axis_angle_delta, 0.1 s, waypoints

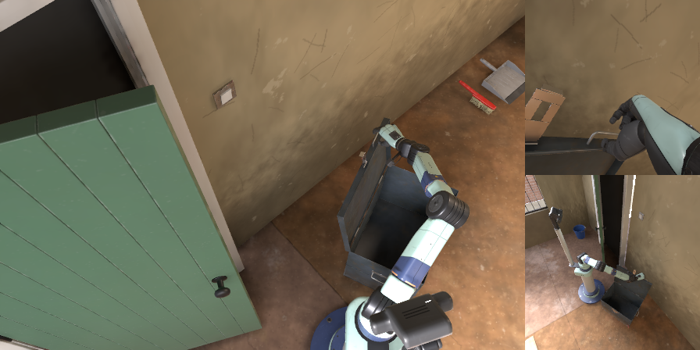R 782 -9 820, 40 32 -86, 68 53 51, 18, tips 15 24 125, 15 70 125, 6 44 74, -10 40 66, -22 39 60. Camera -341 232 2598, 46 12 -88, 9 -99 -8

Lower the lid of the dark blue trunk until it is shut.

position: 0.8 0.6 -1.9; rotation: -0.53 -0.71 -0.47 0.5; gripper: 1.8; thumb: 0.0 0.0 0.0; index: 0.0 0.0 0.0; ring: 0.0 0.0 0.0; little: 0.0 0.0 -0.2
